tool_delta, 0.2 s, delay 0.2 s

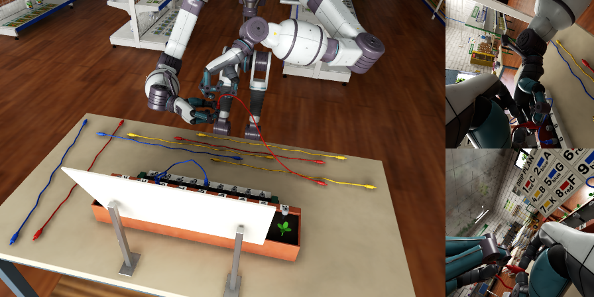R 17 629 907, 100 0 6, 6 0 -100, 0, tips 24 45 132, 27 71 134, 9 56 79. L 11 584 910, 4 77 -64, 100 0 6, 12, tips 24 -35 133, 26 -81 135, 8 -55 94. Base. Camera 861, 3 66 75, 100 -4 0

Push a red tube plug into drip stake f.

R500500500500500500500t501511495i502489494m500499500 L499498502500500500501t500500500i500500500m500500500 B500500500
